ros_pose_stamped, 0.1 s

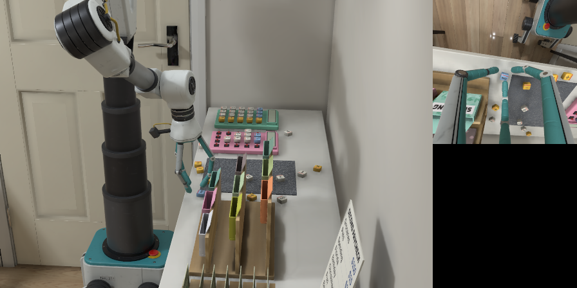R 264 -315 35, 10 4 -99, 35 93 7, 35, tips 0 -23 200, 20 12 199, -21 12 200. Base. Camera 464 -1842 853, -8 91 -41, 100 9 0
pose: {position: {x: 0.2643, y: -0.3145, z: 0.0350}, orientation: {x: 0.179, y: 0.982, z: 0.028, w: 0.047}}
gripper: {position: 0.0346}
thumb: {thumb_x: 0.0000, thumb_y: -0.0233, thumb_z: 0.1998}
index: {index_x: 0.0205, index_y: 0.0119, index_z: 0.1994}
middle: {middle_x: -0.0206, middle_y: 0.0124, middle_z: 0.1998}
base: {forward: 0.0000, left: 0.0000, turn_left: 0.000}

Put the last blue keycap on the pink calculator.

pose: {position: {x: 0.2763, y: -0.3112, z: 0.0370}, orientation: {x: 0.299, y: 0.954, z: 0.010, w: 0.012}}
index: {index_x: 0.0207, index_y: 0.0120, index_z: 0.1997}
middle: {middle_x: -0.0207, middle_y: 0.0124, middle_z: 0.1998}
base: {forward: -0.0001, left: 0.0000, turn_left: 0.000}
